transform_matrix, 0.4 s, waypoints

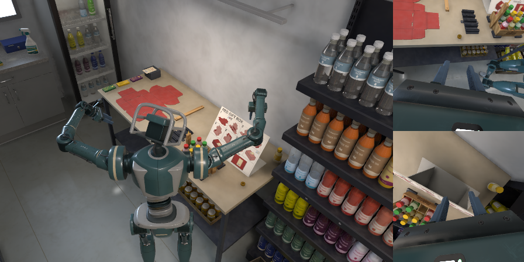R 458 -591 1155, 15 -2 -99, -13 -99 0, 48. L 534 350 1086, 24 -67 -70, -94 -34 1, 42. Base. Camera -1032 -109 2331, 76 -5 -65, -5 -100 3
right matrix: 0.980 -0.131 0.148 0.458 -0.129 -0.991 -0.022 -0.591 0.150 0.003 -0.989 1.155; gripper: 0.048
left matrix: 0.240 -0.941 0.239 0.534 -0.656 -0.339 -0.674 0.350 0.715 0.005 -0.699 1.086; gripper: 0.042
base: 0.000 0.000 0.000

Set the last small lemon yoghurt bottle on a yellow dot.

right matrix: 0.935 -0.299 0.192 0.420 -0.291 -0.954 -0.065 -0.698 0.202 0.005 -0.979 1.052
